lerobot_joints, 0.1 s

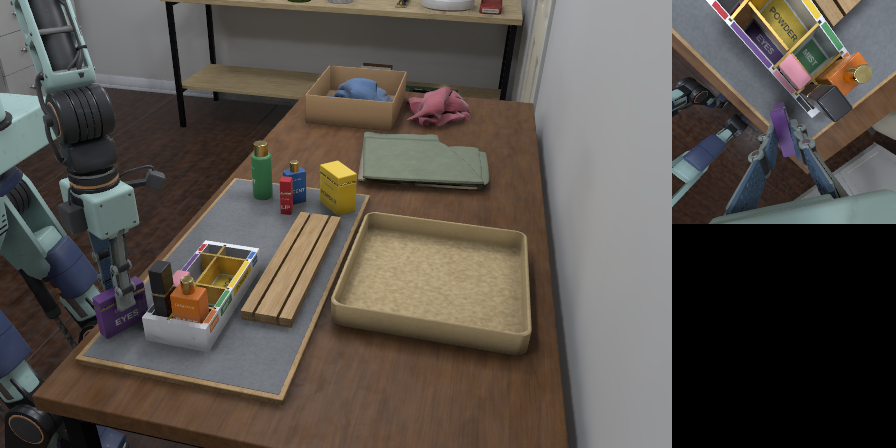R joints 21 36 -10 116 12 28 -99, 409 -212 861, 1 0 -100, 86 -50 1, 21. Torso joints 385. Camera 866 -873 1420, -16 85 -51, 98 20 2
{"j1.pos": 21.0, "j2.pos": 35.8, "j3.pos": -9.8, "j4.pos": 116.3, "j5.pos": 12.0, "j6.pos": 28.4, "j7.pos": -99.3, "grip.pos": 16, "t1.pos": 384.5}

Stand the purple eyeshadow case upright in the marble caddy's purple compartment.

{"j1.pos": 18.8, "j2.pos": 32.4, "j3.pos": -11.7, "j4.pos": 116.5, "j5.pos": 11.9, "j6.pos": 31.8, "j7.pos": -99.1, "grip.pos": 12, "t1.pos": 385.7}
